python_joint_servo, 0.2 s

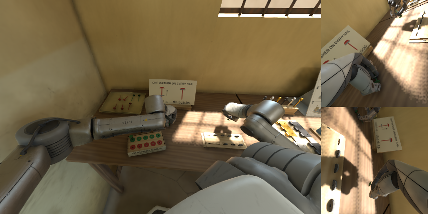R joints -46 42 35 141 34 -62 -10, 274 -623 885, 6 -51 -86, 99 12 0, 0, tips 19 45 122, 20 57 123, 7 48 69, -11 46 62. L joints 81 -1 -87 88 50 -50 46, 458 -346 846, 0 0 -100, -31 95 0, 22, tips 15 -31 134, 26 -69 135, 7 -69 136, -11 -43 72. Torso joints 683. Base. Head -34 43. Camera 121 -51 1387, 60 -41 -68, -57 -82 0
right.servo_j([-0.806, 0.735, 0.604, 2.469, 0.590, -1.090, -0.167])
right.gripper.move(0.000)
right.move_thumb(0.019, 0.045, 0.122)
right.move_index(0.020, 0.057, 0.123)
right.move_middle(0.007, 0.048, 0.069)
right.move_ring(-0.011, 0.046, 0.062)
left.servo_j([1.418, -0.023, -1.519, 1.532, 0.875, -0.871, 0.804])
left.gripper.move(0.022)
left.move_thumb(0.015, -0.031, 0.134)
left.move_index(0.026, -0.069, 0.135)
left.move_middle(0.007, -0.069, 0.136)
left.move_ring(-0.011, -0.043, 0.072)
torso.move(0.683)
base.move(0.000, 0.000, 0.000)
head.move(-0.601, 0.750)

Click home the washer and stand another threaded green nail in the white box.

right.move_thumb(0.018, 0.050, 0.120)
right.move_index(0.020, 0.055, 0.122)
right.move_middle(0.007, 0.048, 0.070)
right.move_ring(-0.011, 0.045, 0.062)
left.gripper.move(0.014)
left.move_thumb(0.016, -0.035, 0.134)
left.move_index(0.026, -0.064, 0.135)
left.move_middle(0.007, -0.064, 0.136)
